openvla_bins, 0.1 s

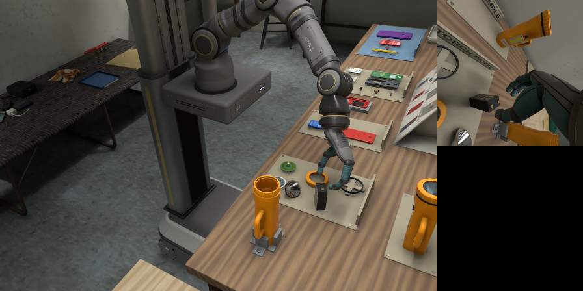R 255 76 845, -35 81 47, 42 58 -69, 40, tips 13 13 104, 18 66 105, 3 66 105. Camera 1460, -8 -80 -59

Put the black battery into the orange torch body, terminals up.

127 129 128 130 119 117 127 128 128 128 128 128 128 128 128 128
